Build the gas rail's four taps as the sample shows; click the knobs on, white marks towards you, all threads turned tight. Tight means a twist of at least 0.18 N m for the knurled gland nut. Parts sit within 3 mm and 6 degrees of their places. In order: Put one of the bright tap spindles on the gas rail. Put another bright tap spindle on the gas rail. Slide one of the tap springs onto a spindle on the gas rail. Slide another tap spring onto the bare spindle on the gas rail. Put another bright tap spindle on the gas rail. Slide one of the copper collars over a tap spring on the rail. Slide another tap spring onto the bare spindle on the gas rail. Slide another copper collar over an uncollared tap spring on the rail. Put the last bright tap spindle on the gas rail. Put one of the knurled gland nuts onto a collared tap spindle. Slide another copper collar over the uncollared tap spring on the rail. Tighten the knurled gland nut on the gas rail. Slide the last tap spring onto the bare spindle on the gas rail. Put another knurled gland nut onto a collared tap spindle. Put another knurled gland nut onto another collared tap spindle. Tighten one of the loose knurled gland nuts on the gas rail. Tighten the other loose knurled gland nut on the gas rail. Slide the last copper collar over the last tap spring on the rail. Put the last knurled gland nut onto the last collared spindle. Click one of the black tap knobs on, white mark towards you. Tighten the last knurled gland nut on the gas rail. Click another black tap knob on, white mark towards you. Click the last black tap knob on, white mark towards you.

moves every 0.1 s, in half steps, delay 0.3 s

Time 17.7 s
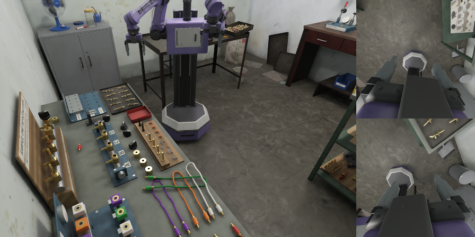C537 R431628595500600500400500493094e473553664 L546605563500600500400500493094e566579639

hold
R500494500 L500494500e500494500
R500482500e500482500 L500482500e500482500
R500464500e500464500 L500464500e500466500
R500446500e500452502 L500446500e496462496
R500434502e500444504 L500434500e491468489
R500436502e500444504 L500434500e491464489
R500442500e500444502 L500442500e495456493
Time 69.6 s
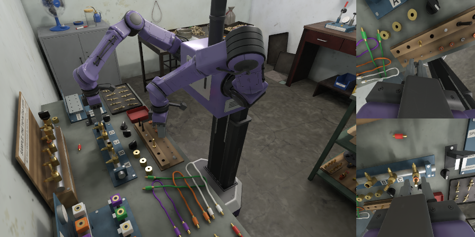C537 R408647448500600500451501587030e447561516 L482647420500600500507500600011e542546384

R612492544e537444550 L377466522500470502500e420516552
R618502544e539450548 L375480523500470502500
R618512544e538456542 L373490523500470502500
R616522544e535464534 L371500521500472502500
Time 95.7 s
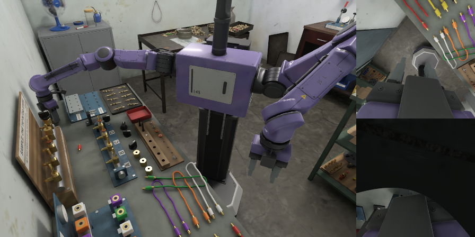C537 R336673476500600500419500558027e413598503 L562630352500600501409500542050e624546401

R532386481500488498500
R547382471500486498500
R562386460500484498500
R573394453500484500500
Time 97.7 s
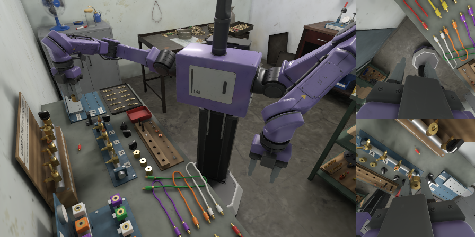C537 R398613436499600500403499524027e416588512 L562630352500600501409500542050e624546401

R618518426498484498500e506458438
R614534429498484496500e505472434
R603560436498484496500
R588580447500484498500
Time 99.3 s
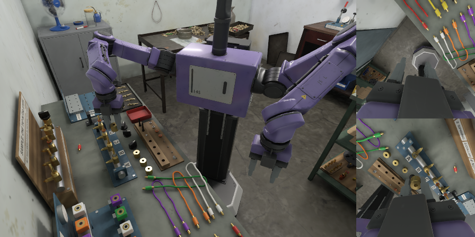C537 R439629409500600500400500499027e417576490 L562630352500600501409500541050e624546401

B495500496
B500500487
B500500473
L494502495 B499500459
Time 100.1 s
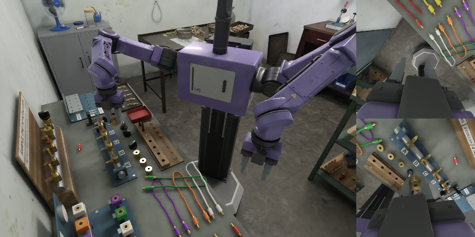C537 R436630421500600500400500506027e420575504 L555630355500600501412499548050e620546401

B498500423
B498500423
B498500425
B498500430
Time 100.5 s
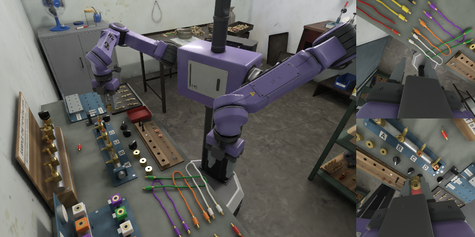C537 R426629446500600500403500526027e426576530 L529630359500600501423500564050e602546390

B498500437
B498500446
R500500498 B499500457
R500500498 B499500469
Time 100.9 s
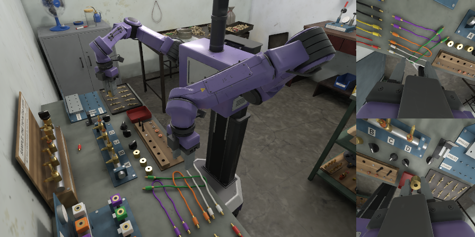C537 R420629476500600500411500546027e439576558 L501630368500600501439500579050e579546381

L502500498 B500500483
R500500496
R503498494 L504500496
hold
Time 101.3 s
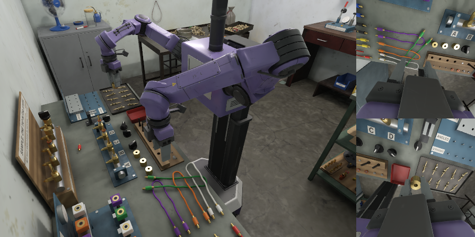C537 R420629494500600500418500558027e449576572 L486630376500600500450500587050e565546379

hold
R500500502
hold
hold
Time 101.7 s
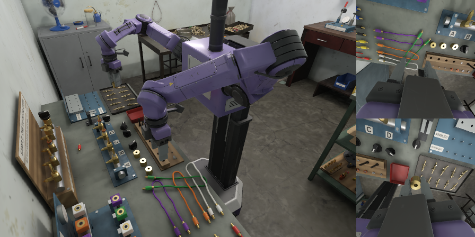C537 R420629494500600500419500559027e450575573 L485630376500600501451500587050e564546379

hold
R500500478500498500500 L498510518500500500480
R501502454500496500500 L496520540
R498506421 L493534572498500500500
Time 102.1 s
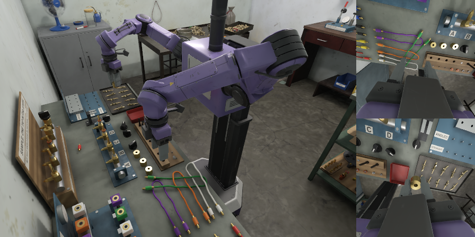C537 R420630495500600500419500559027e450576573 L485630376500600501451500587050e564546379

R497508397500496500500 L489542591
R496508381500494500500e467478392 L489548607e453484527
R497506375e472486384 L488548615e447486529
R499508373498494502500e476494381 L488546619
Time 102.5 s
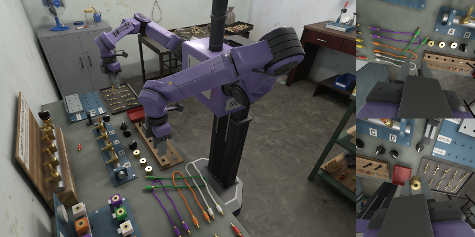C537 R420630488500600500418500557027e448573567 L485632382500600500451500587030e562545380

R499508371498494502500e484496380 L488546619
R499508371498494502500e491504376 L488548619
R497508371498494500500 L488550619
R497508373 L488552617
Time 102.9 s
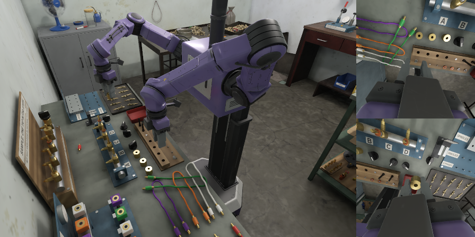C537 R419631468500600501416500555027e442569547 L483641400500600499451501587030e553542386

R498508379498496502500 L486554615
R498508401498496502500 L487558611
R499506430498494502500 L489560605e425518567
R498502458 L491554584
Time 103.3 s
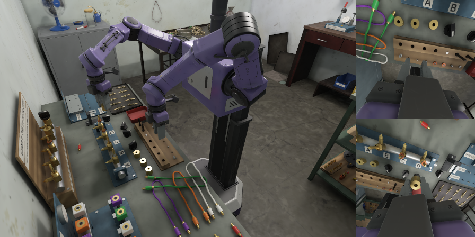C537 R418633446501600501415500552027e442570526 L481649421501600499451501587030e540540396

R498502478 L494542558
L495526532
L498516516
hold
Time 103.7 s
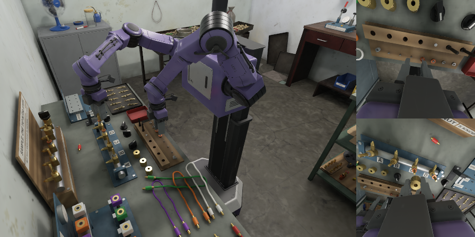C537 R418634432500600500413500550027e444573511 L479659438501600499451501587030e527543408

R502498500
hold
hold
L500500500
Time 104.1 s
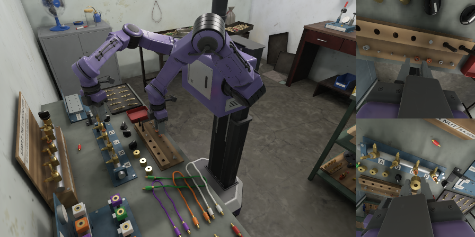C537 R418634431500600500413500549027e445574510 L478663442500600500451501587030e523544411

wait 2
R498512502 L500516504
R498526502e492518501 L499530508
R498542502 L501542508
R498548500 L500542504502498502500
R500550500 L500534502
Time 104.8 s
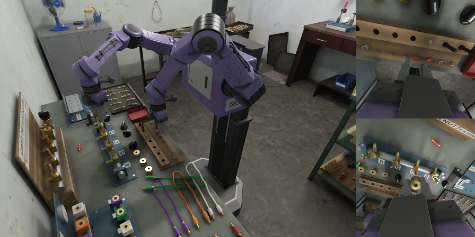C537 R418635431500600500413500549027e444574510 L478663443500600500451500587030e523545412

R502548500 L500524500
R502538500
R502528500 L500504500
hold
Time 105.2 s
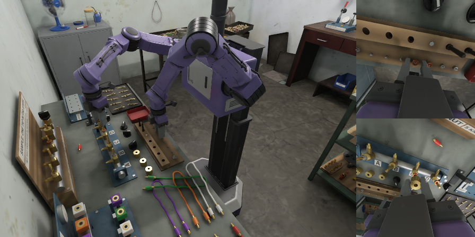C537 R418642431500600500413500549027e443578510 L478670444500600500451500587030e518548414

R500506500
hold
L500500500500500500470
hold
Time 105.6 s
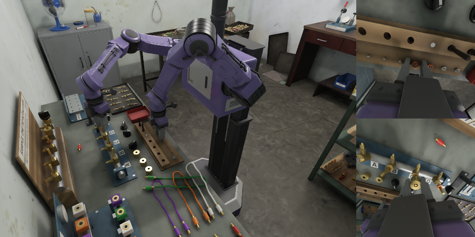C537 R418648431500600500413500549027e442580510 L478672444499600501450499587030e517548415

L500500500
hold
hold
hold
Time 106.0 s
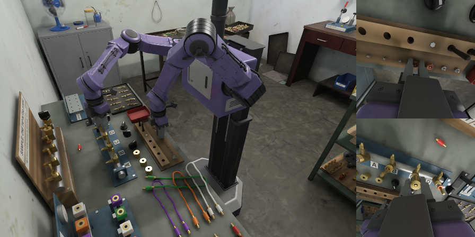C537 R418648431500600500413500549027e442580510 L478672444499600501450499587016e517548415

R500516500
R502530500
R502534500
R500522500500502500500
R500510500500516500500e498506500
R500504500500534500500e500500498
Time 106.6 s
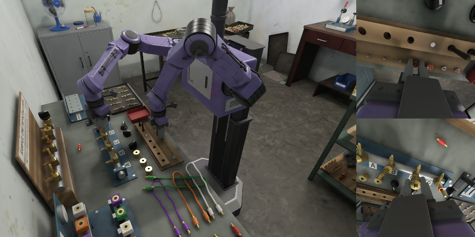C537 R418651431500600500413500549027e442581510 L478672444499600501450499587016e518548415

R500504500500568500500
R500504500500598500500e509480493
R500504500500618500500
R500504500500626500500
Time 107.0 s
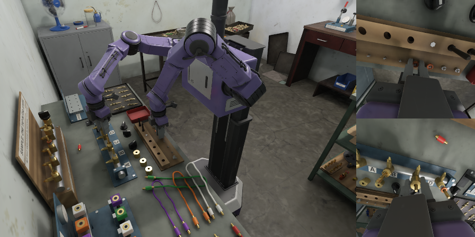C537 R418653431500600500419500559027e442582509 L478672444499600501450499587016e517548415

R500504500500628500500e518472486
R500504500500628500500
R500504500500628500500
R500504502500628500500e518476484
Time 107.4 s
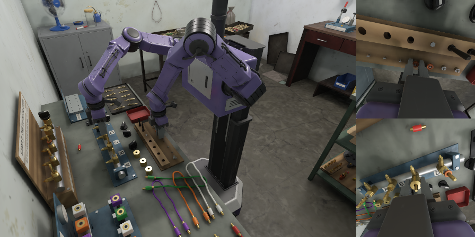C537 R418653431500600500474500597027e444577508 L478672444499600501450499587016e517548415

R500504502500628500500
R500504502500624500500
R500504502500610500500
R500504502500588500500e516484486
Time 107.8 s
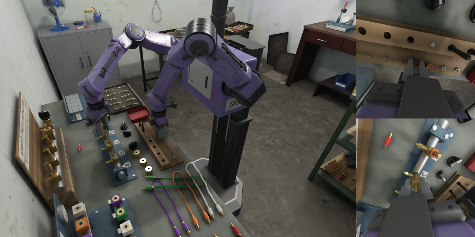C537 R418653431500600500547500588027e448572505 L478672444499600501450499587016e517548415

R500504502502560500500
R500504502502534500500
R500504502500516500500
hold
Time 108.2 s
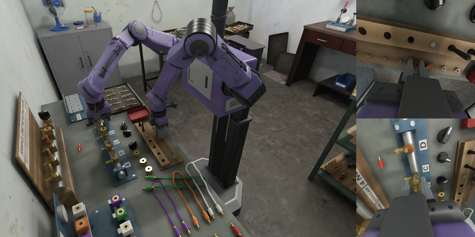C537 R418653431500600500589500545027e451568502 L478672444499600501450499587016e517548415

hold
hold
R500504502502484500510
R500504502502464500509
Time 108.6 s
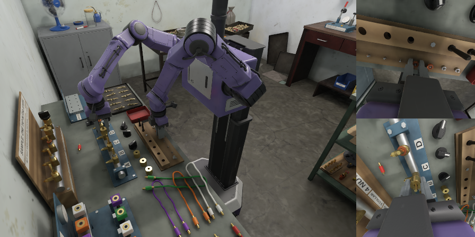C537 R418653431500600500593500535027e452568501 L478672444499600501450499587016e517548415

R500502500500426500500e483518512
R500500500500394500500
R500500500500372500500
R500500500500362500500e474530521
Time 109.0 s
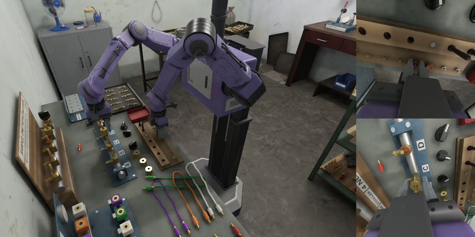C537 R418653431500600500588500547036e451568501 L478672444499600501450499587016e517548415

R500500500500360500500
R500500500500360498500
R498500500500360500500e478536518
R500500500500360500500
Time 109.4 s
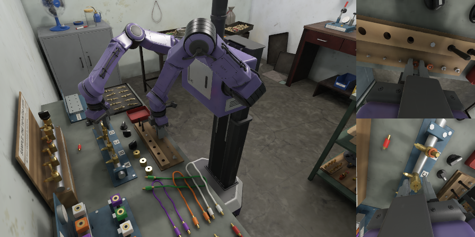C537 R418653431500600500533500594036e448572505 L478672444499600501450499587016e517548415

R500500500500360500500
R500500500500360500500e482536514
R500500500500360498500
R500500500500360500500
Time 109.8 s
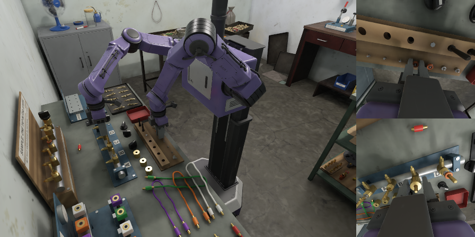C537 R418654431500600500453500588036e444578508 L478672444499600501450499587016e517548415

R500500500500360500500e489532511
R502500500500358500500
R500500500500358500500e489538507
R500500500500360500500
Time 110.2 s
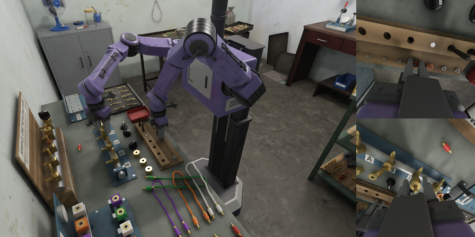C537 R418653431500600500403500524036e441584510 L478672444499600501450499587016e517548415

R500500500500360500500e493534507
R500500500500360500500
R500500500500360500500e495534506
R500500500500360500500
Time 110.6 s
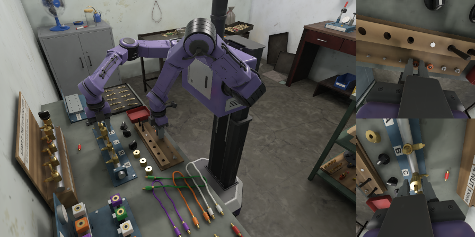C537 R418653431500600500417500444036e439589511 L478672444499600501450499587016e517548415

R500500500500360500500e496538500
R500500500500360500500
R500500500500360500500
R500502500500360500500e500528498
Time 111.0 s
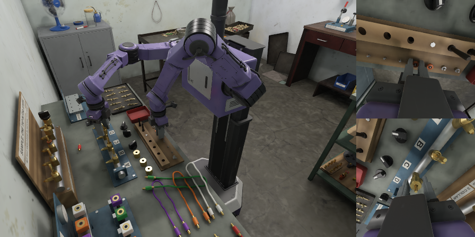C537 R418653431500600500485500401036e439595512 L478672444499600501450499587016e517548415

R500500500500358500500
R500500500500362500500e502536502
R500498500498382500500
R502500500500408500500
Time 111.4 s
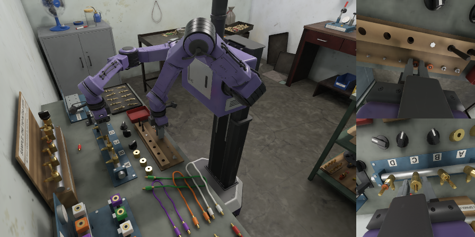C537 R418654431500600500563500423036e438600512 L478672444499600501450499587016e517548415

R500500500500440500500
R500500500500468500464
R500500500500502500500
R500500500500532500500
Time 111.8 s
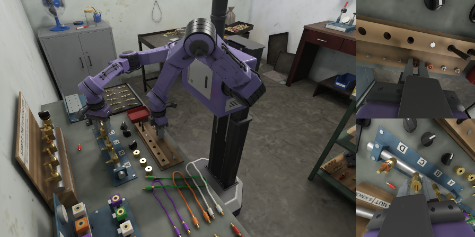C537 R418653431500600500598500479036e439605512 L478672444499600501450499587016e517548415

R500500500500572500500e500492502
R500500500500606500500
R500500500500630500500
R500500500500638500500e498474502
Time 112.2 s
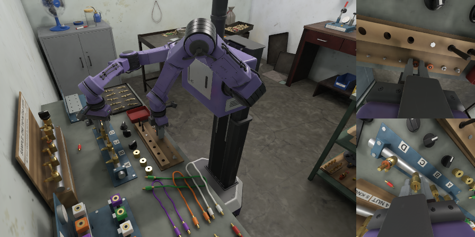C537 R418653431500600500597500476027e439604512 L478672444499600501450499587016e517548415

R500500500500640500500
R500500500500640500500
R500500500500640500500e502468502
R500500500500640500500
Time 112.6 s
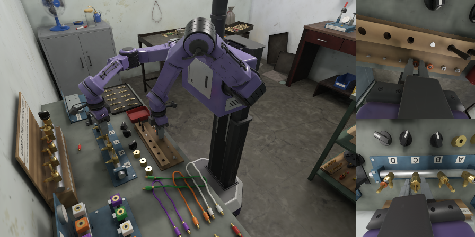C537 R418653431500600500555500417027e438601512 L478672444499600501450499587016e517548415

R500500500500642500500e502474498
R500500500500642500500
R500500500500642500500
R500502500500640500500e506468497
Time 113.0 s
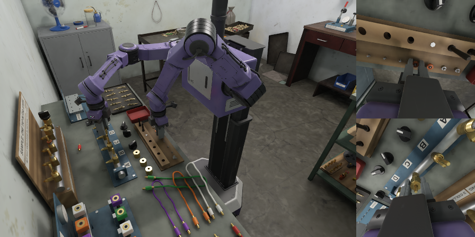C537 R418653431500600500476500403027e439595512 L478672444499600501450499587016e518548415

R500502500500640500500
R500502502500640500500e507472495
R500502502500640500500
R500502502502640500500e509472491
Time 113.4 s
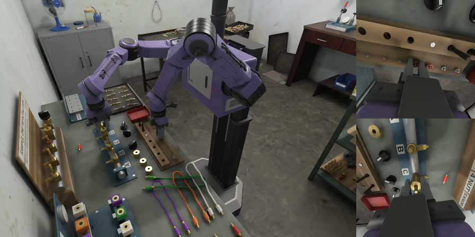C537 R418653431500600500412500453027e439590511 L478672444499600501450499587016e517548415

R500502502502640500500
R500502502500642500500
R500502500500642500500e515468488
R500502500500642500500
